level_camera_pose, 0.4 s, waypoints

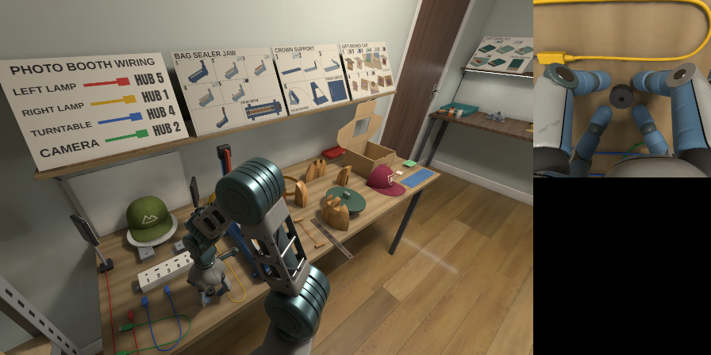R -186 731 430, -4 100 4, -18 4 -98, 42, tips 0 -31 158, 30 0 157, 0 30 158, -31 0 157. Base. Head -52 33. Camera 750, 0 55 84, 100 0 0
R453683357496600504482504402042t500500500i500500500m500500500r500500500 B500500500 E500500

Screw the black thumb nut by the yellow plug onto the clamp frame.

R453683357496600505482504402028t500509500i493500500m500493500r506500500 E500501
